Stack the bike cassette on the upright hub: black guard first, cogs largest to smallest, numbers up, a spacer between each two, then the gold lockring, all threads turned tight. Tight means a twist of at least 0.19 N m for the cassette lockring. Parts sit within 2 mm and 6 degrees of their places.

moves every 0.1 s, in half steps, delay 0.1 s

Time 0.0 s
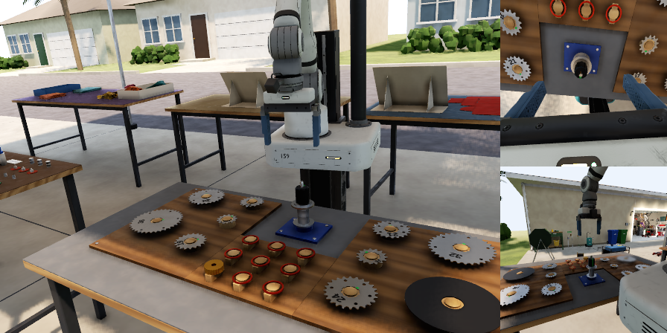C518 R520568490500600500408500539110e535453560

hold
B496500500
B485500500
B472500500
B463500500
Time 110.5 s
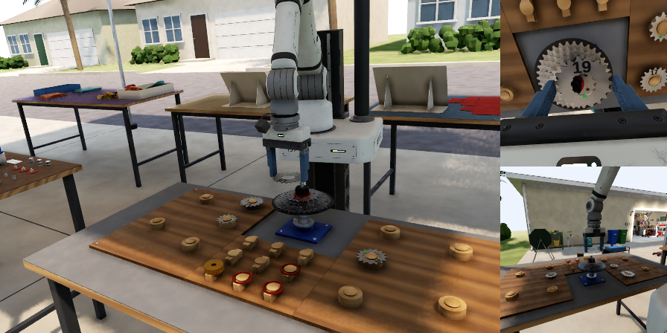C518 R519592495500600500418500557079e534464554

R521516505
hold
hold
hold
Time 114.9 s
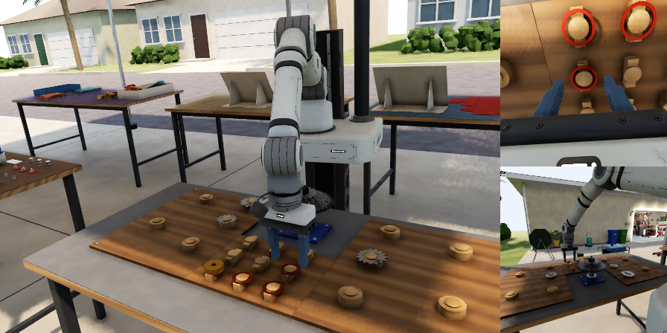C518 R511618441500600500417500556057e528508516

hold
hold
R499510503
R499522503
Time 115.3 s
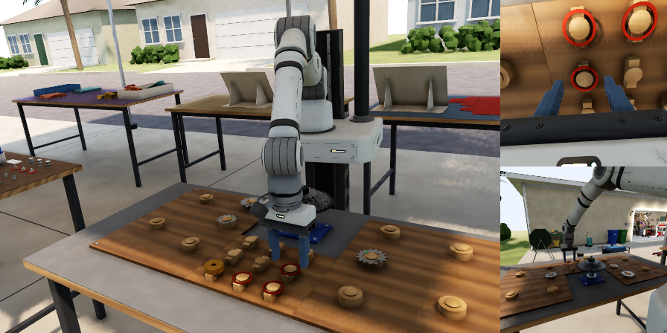C518 R511618441500600500417500556057e528508516

R499528503
R498522501
R499514503
hold
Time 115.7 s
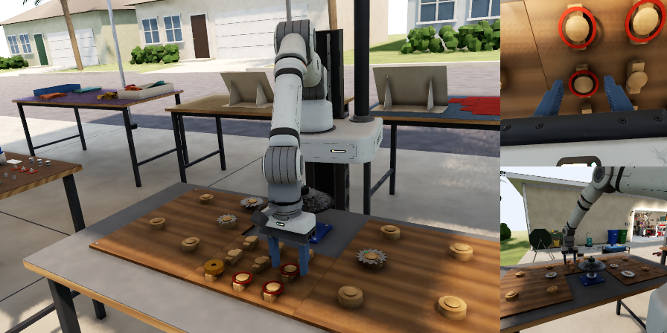C518 R511623441500600500417500556057e527511515

hold
R502498499500500500460
R500498500500500500460
R500498500500500500460
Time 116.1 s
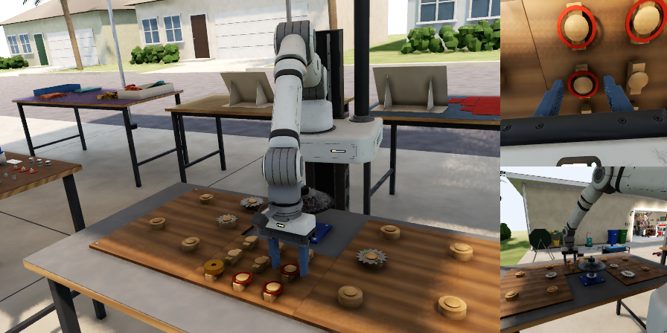C518 R511623441500600500417500556052e527511515

R500500500500500500460
R500500500500500500490
R501500502500500500490
R501500502500500500490
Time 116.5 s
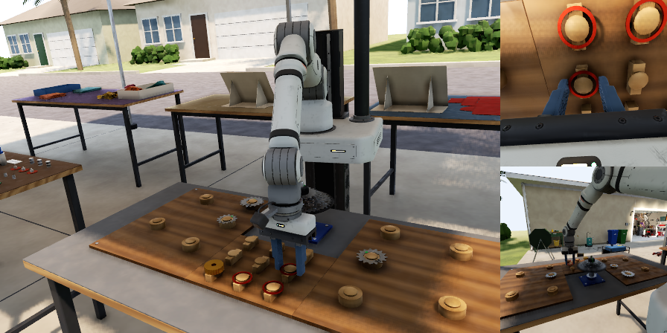C518 R511623441500600500417500556042e527511515

hold
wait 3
R500492500
R500480500
R500454504
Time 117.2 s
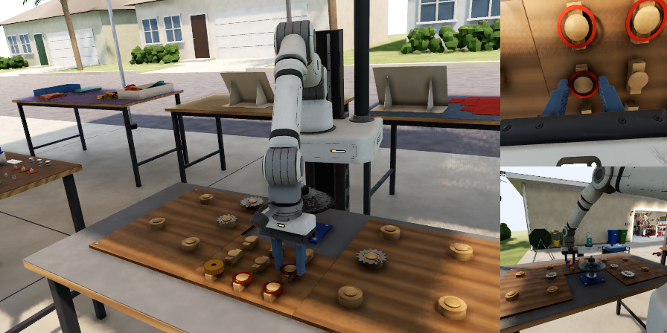C518 R511623441500600500417500556042e527511515

R503432514
R509412534
R514408556
R520414577
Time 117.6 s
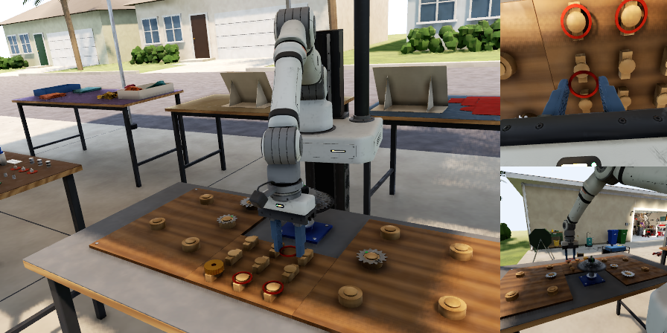C518 R512611444500600500417500556042e528501519

R524426593
R527440603
R528452609
R530464613
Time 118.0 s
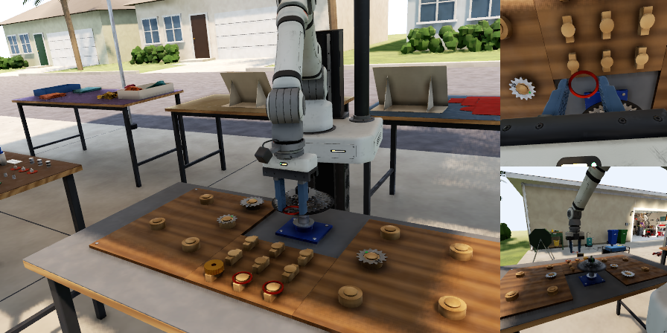C518 R516596462500600499417501556042e532481533

R531476615
R529488611
R526500601
R518512577
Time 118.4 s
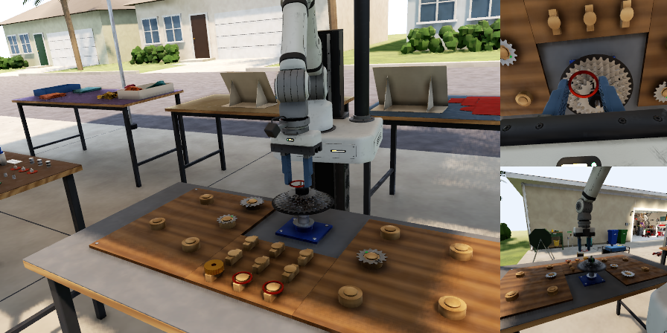C518 R522591484500600499417501556042e536467548

R513520550
R506516524
R502508508
hold
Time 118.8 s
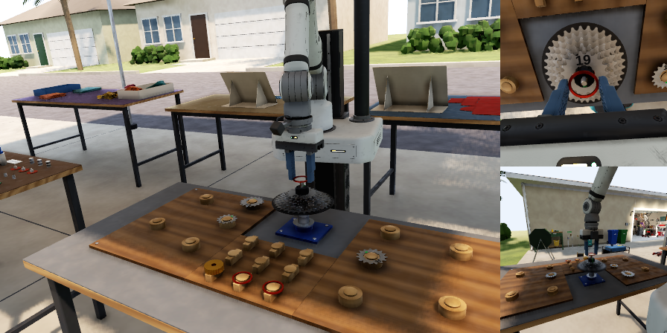C518 R525594496500600500417500556042e537464553

hold
hold
R500508500
R501518502
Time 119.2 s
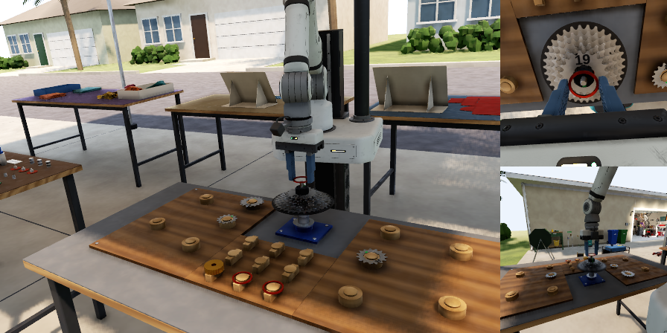C518 R525594496500600500417500556042e537464553

R500524500
R500522500
R500516500
R500514500
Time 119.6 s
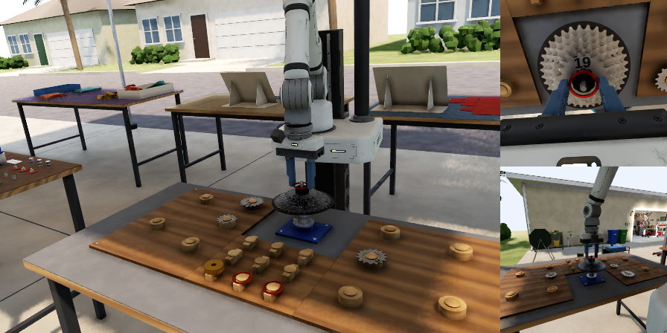C518 R525599496500600500417500556042e536466550

R500518500
R501522502
R501516502
hold
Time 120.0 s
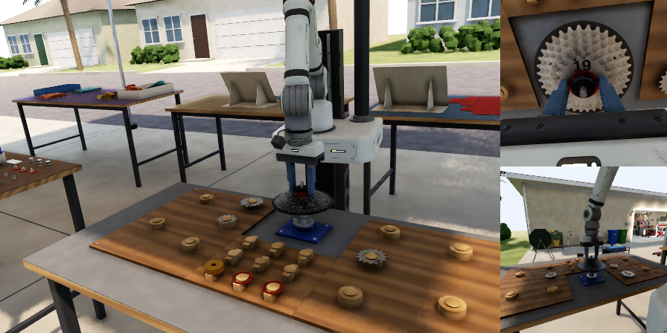C518 R525602496500600500417500556042e536468548

hold
R500500500500502500510
R500500500500502500509
R500500500500500500500
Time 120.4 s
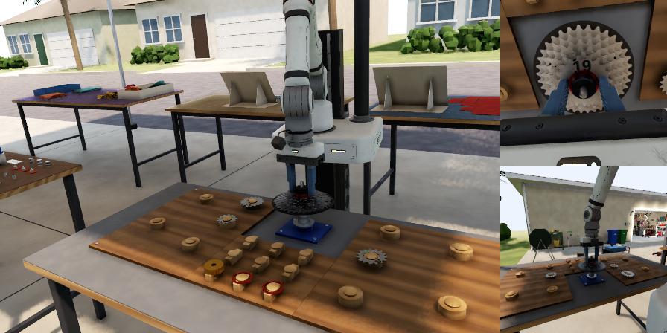C518 R525602496500600500417500556048e536468547

hold
R498496501
R500486500
R500472500
R500462500
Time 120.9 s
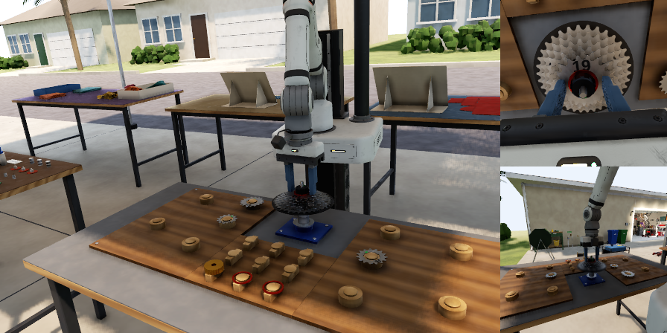C518 R525602496500600500417500556051e536467548

R490454512500500500537
R473448530500498500500
R454458554500494500500
R439480573500492500500
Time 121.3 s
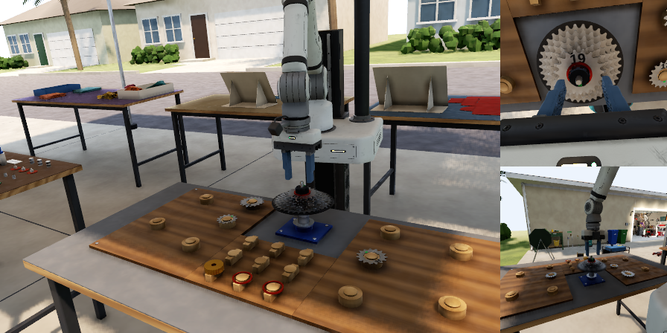C518 R523593499500600500417500556051e536463555

R432504581500490500500
R430520582501490502500
R432532581501490502500
R434542580501492502500
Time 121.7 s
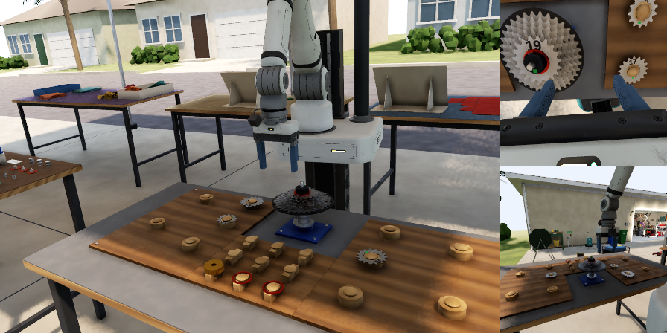C518 R510592514500600499414501550087e531459564

R436554576501492502500
R441564569501490502500
R451572557500490500500
R462576545500494500500
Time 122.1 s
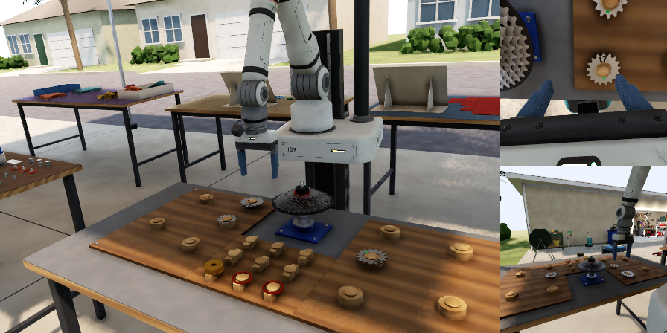C518 R498602529500600499411500545088e521461564

R476572531501496502500
R488558515
R496538505
R498518501
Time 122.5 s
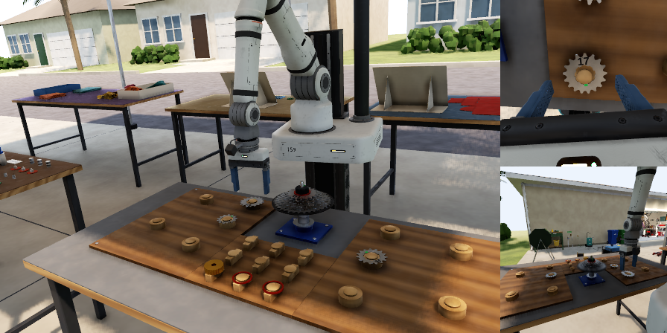C518 R492616535500600500409500541088e509469557

R501504502
hold
hold
R500512500500498500500
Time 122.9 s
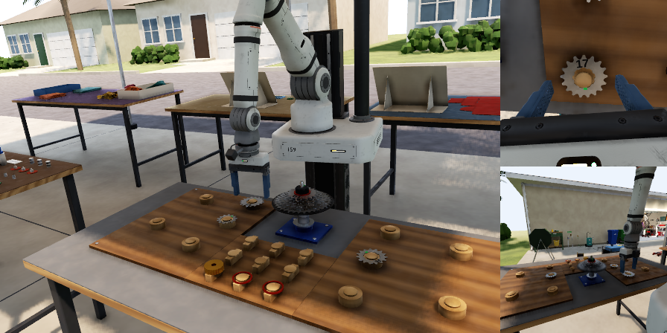C518 R492618536500600500409500541088e508471556

R498522501
R498528501
R500524500
R500516500
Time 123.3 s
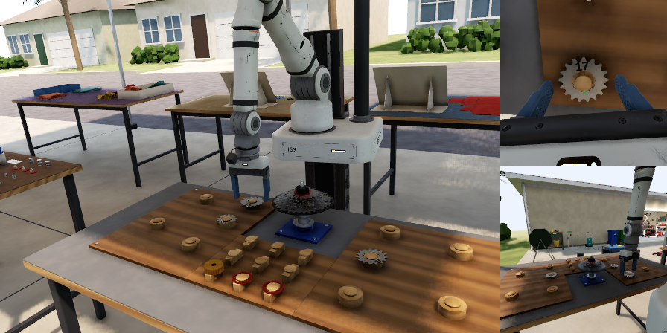C518 R492622536500600500409500541088e506474554

hold
R500500500
R500498500500500500460
R500498500500498500460
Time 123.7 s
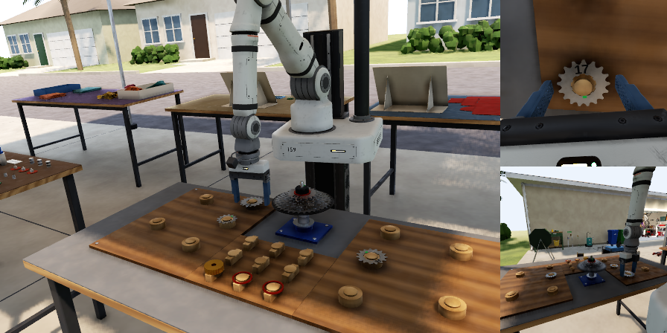C518 R492624536500600500409500541088e505475552

R500500500500498500460
R501500502500500500460
R501500502500502500490
R500500500500500500490
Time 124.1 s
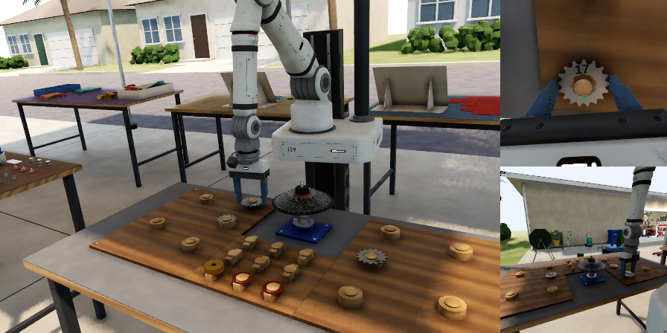C518 R492624536500600500408500540071e505475552

R500500500500500500490
hold
hold
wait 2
R500492500
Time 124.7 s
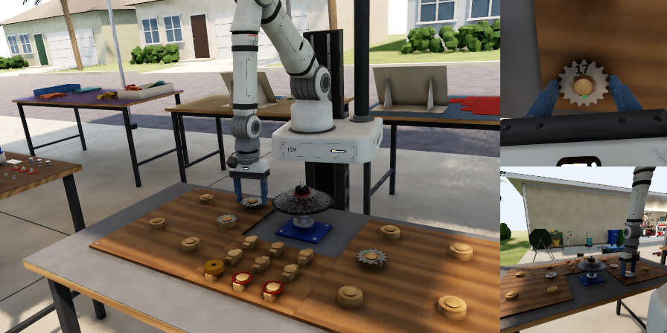C518 R492624536500600500408500540071e505475552

R500480500
R503458496
R509438491500504500500
R519418476500506500500
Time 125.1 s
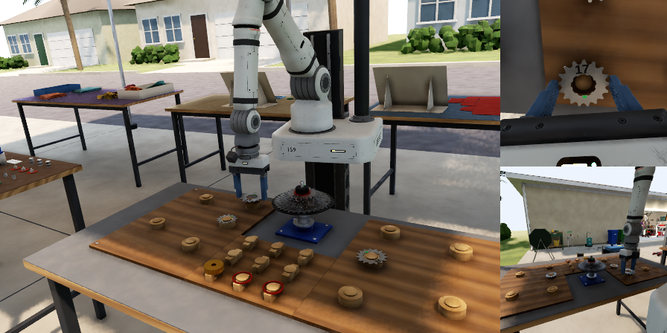C518 R492618535500600500409500541071e507472555

R531408461502508499500
R545412444499510498500
R558426434499510498500
R564440424499510498500
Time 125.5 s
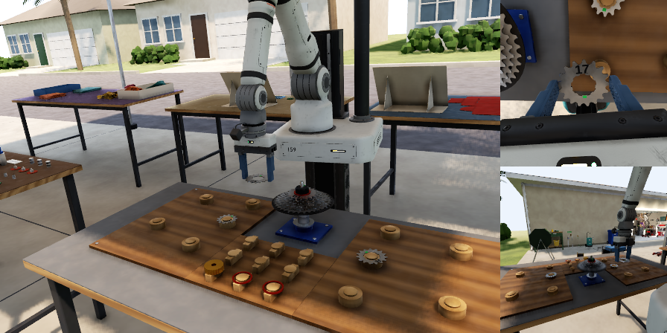C518 R499601527500600500411500546071e520462563

R568452419502510499500
R571464415500512500500
R572476414499510498500
R570488418499508498500
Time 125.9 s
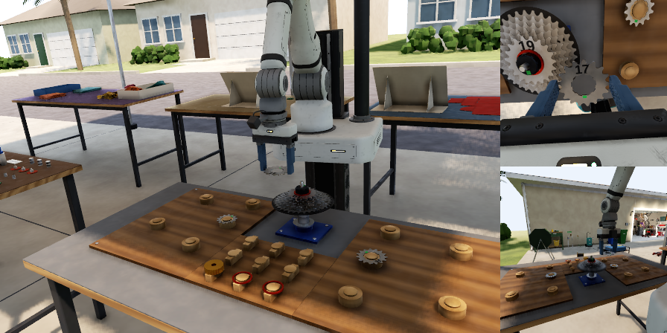C518 R513592511499600500415499553071e531459563

R562500424499506498500
R547514444
R531522464499502498500
R514518484
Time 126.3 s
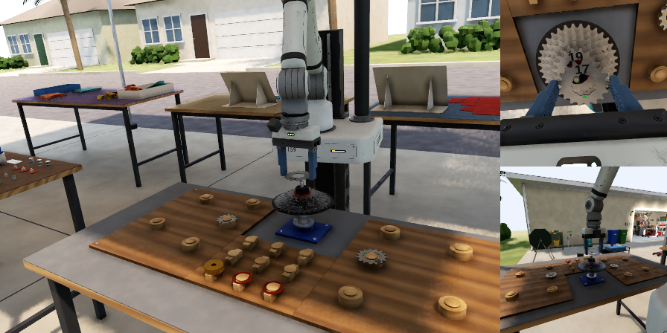C518 R524593497500600500417500556071e536463555

hold
hold
hold
hold
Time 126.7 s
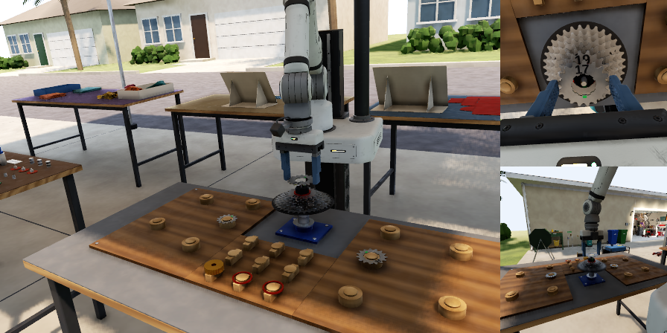C518 R525595496500600500417500556071e537464553

R500514500
R501526502500498500500
R501530502
R500524500
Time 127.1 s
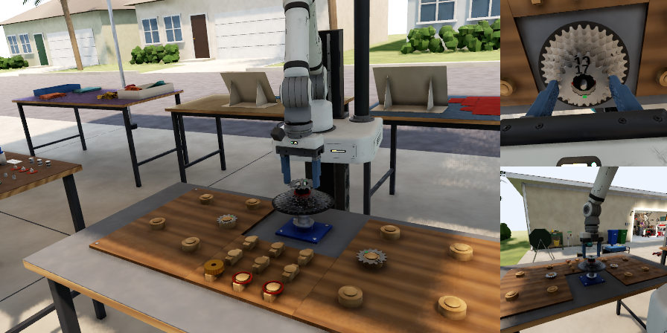C518 R525598496500600500417500555071e536465551

R500520500
R500520500
hold
R500504500
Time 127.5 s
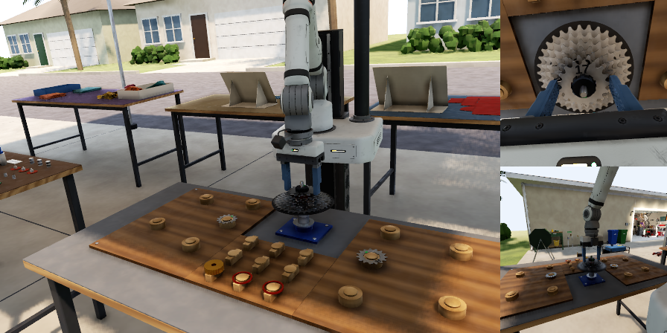C518 R525602496501600500417500555071e536468548

hold
hold
hold
R498500501500498500510
R498500501500498500509
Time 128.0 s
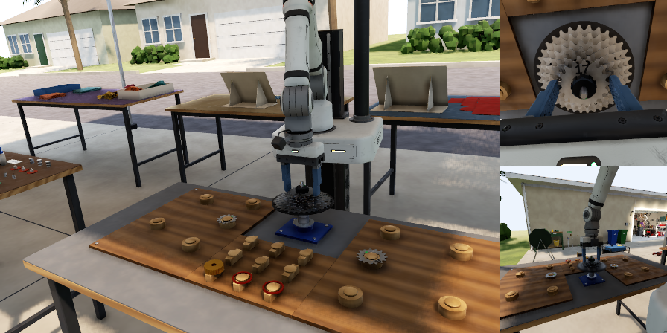C518 R525602496500600500417500555071e536468547

hold
hold
R502494499
R500484500
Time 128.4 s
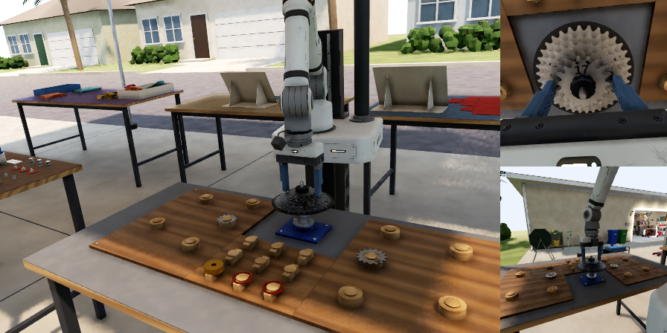C518 R525602496501600500416500555080e535468547

R500472500
R500464500
R490468485500502500477
R470478457
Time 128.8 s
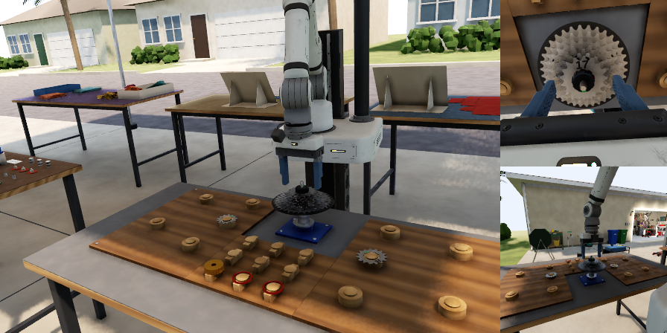C518 R525597496500600500416500555080e536466551

R452496430
R444510414
R443520413
R443524413
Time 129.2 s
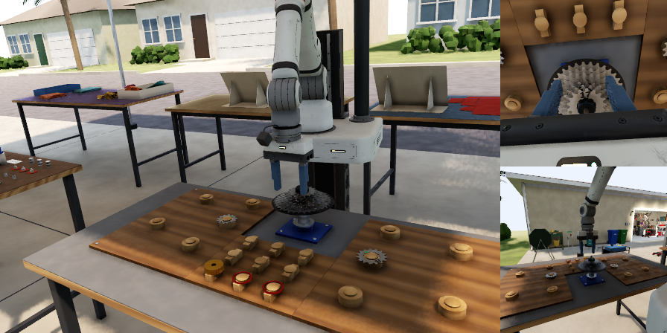C518 R516596482501600500417500555057e532470545

R441526414
R441530414
R442532415
R444534414498502501500
